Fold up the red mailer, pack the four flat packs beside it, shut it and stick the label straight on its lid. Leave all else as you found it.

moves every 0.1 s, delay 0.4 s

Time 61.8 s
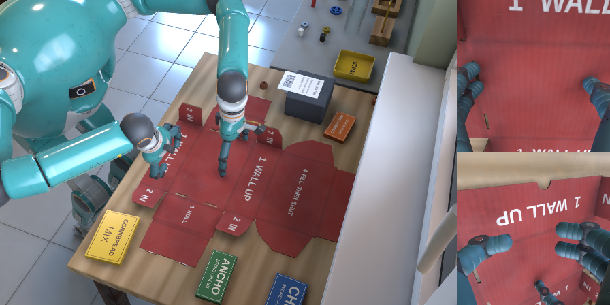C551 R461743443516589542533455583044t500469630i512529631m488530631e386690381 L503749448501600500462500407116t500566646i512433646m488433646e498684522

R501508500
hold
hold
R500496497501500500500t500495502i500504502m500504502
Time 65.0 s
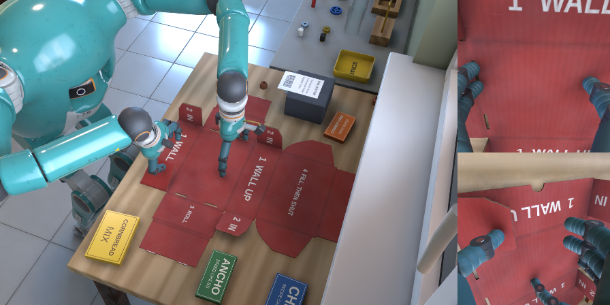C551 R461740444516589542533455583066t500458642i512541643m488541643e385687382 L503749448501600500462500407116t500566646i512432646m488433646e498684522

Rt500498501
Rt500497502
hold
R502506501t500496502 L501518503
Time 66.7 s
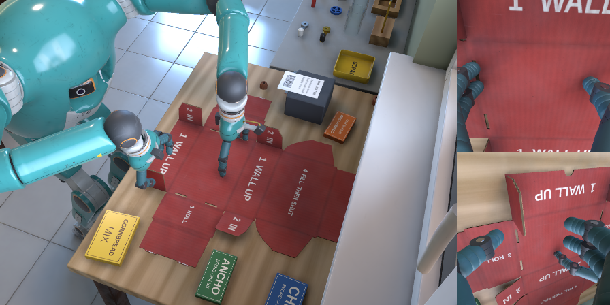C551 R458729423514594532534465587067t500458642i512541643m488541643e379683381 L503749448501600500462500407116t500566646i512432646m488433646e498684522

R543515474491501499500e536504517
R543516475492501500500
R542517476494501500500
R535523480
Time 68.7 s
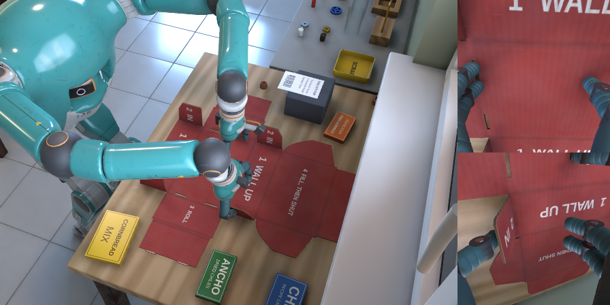C551 R506735410523593528530465589067t500457642i512541643m488541643e418690401 L503749448501600500462500407116t500566646i512432646m488433646e498683522

R507522515501500500500t500502499
R505521509
R504518504
R502513502
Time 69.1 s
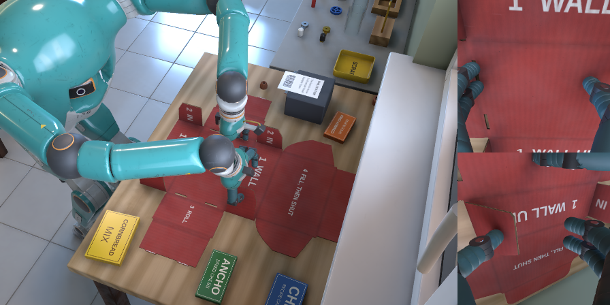C551 R510736421526589538528456585067t500457642i512541643m488541643e420694402 L503749448501600500462500407116t500566646i512432646m488433646e498684522

Rt500499502
R503512503t500498502 L501518502
Rt500496503
hold
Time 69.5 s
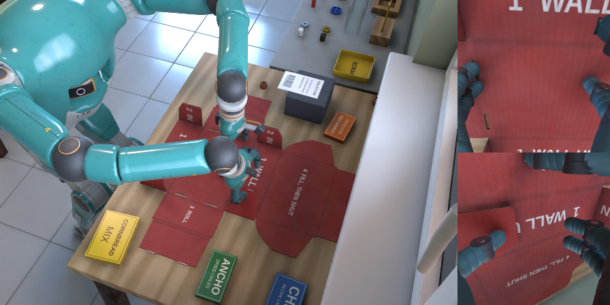C551 R511743425527589538528455585064t500460640i512541643m488541643e421698403 L503749448501600500462500407116t500566646i512432646m488433646e498684522

Rt500495503 Lm500502501
R502510502t500498500i500496495m500495495
R500498496t500505494i500489488m500489488e496497497
R497485488t500508491i500494495m500494495e495490496
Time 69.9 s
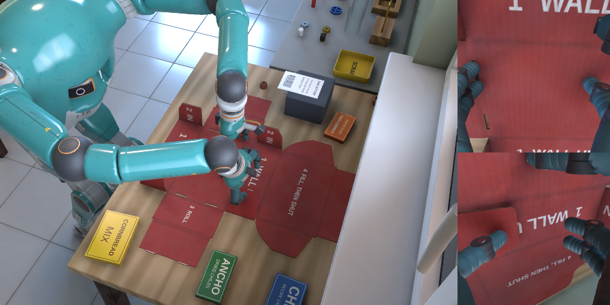C551 R511743425527589536528457586063t500461640i512541643m488541643e422698403 L503749448501600500462500407117t500566646i512432646m488433646e498684522

R493476476t500509496i500497501m500498501
R490479470500500500500t500514496i500492501m500492501
R488487467497500501500t500519493i500484496m500483496 L502517503
R488491465496501502500t500517493i500484495m500483495
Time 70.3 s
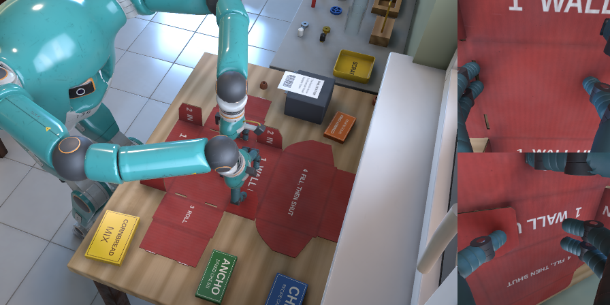C551 R511743425526589537528457586057t500462639i512535638m488535637e422697403 L503749448501600500462500407117t500566646i512432646m488433646e498684522

R485491467495501503500t500488501i500506495m500506495
R480490469494501504500t500494502i500500497m500500497
R469496472493500506500t500488501i500508498m500509498e478488484
R459505472492500508500t500493499i500506499m500506499e468491478
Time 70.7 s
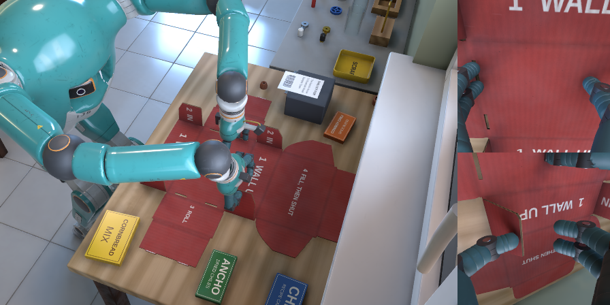C551 R507734413526590536528457586030t500479631i512526636m488526635e418693400 L503749448501600500462500407117t500566646i512432646m488433646e498684522

R455512472492501508500t500493500e466494477
R455518472492501509500 L501518502
R457521473492500509500t500499500
R461525474493500508500 L501517503
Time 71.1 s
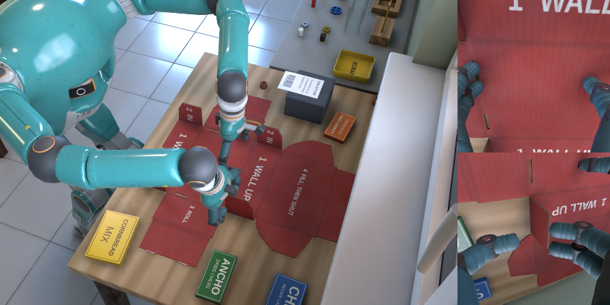C551 R497730399521594528531467589031t500476630i512524631m488524631e411689395 L503749448501600500462500407117t500567646i512433646m488433646e498683522

R470533480495500506500
R481535488497500504500
R491526495
R498513499
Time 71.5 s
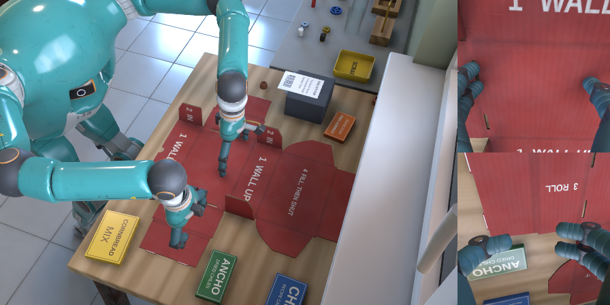C551 R476737387510598515535482592044t500469630i512530630m488530630e396688386 L503749448501600500462500407117t500566646i512432646m488433646e498684522

R502505500
hold
R502501500
Re500495501
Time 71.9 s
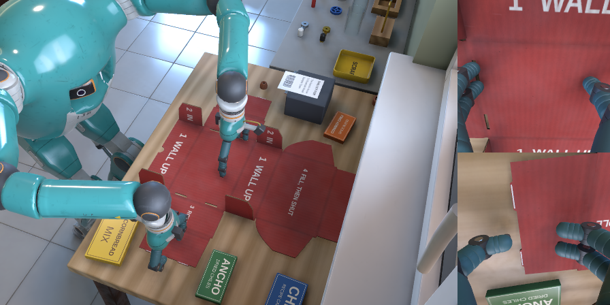C551 R466750381503599510536489593044t500469630i512530630m488530630e389692382 L503749448501600500462500407117t500566646i512432646m488433646e498684522

hold
hold
hold
hold
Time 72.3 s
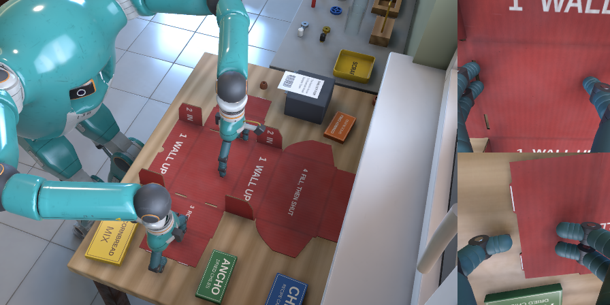C551 R466751381503599510536489593044t500469630i512530630m488530630e389692382 L503749448501600500462500407117t500566646i512432646m488433646e498684522

R501502499
R501504499
R501505500
R502505500
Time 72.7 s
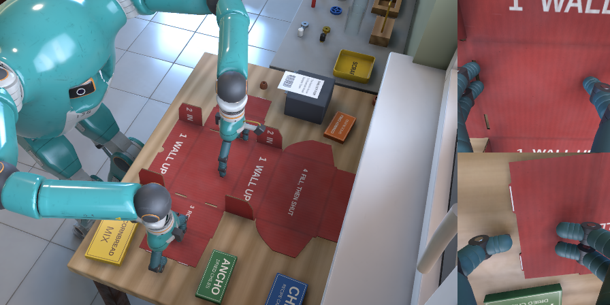C551 R466751381503599510536489593044t500469630i512530630m488530630e389691382 L503749448501600500462500407117t500567646i512432646m488433646e498684522

R502506499
R501506499
R501500500
Rt500499501
